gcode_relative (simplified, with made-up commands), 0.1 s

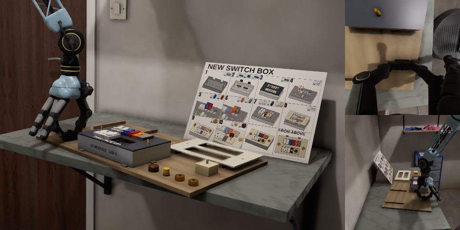R 619 -78 48, -3 0 -100, -97 23 3, 40, tips 0 -33 175, 30 109 169, 0 29 178, -30 109 169. Camera -355 -970 374, 86 46 -20, 48 -88 4

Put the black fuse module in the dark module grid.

G91 G1 X-0.7 Y-4.2 Z9.0 A0.0 B0.0 C0.0 S24.8
M100 (index) 0.0 -2.6 1.6
M100 (ring) 0.0 -1.8 1.0
